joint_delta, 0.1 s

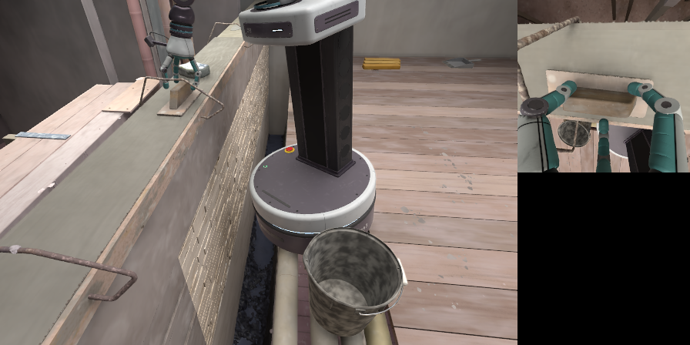R joints 27 40 143 -26 139, 425 -238 623, 23 -5 -97, -95 -23 -21, 72, tips 0 -45 123, 35 20 123, -35 20 123. Torso joints 514. Camera 776 519 906, -52 -60 -61, -75 66 -2

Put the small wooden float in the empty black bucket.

R499522500478500496t500497500i496497500m504497500
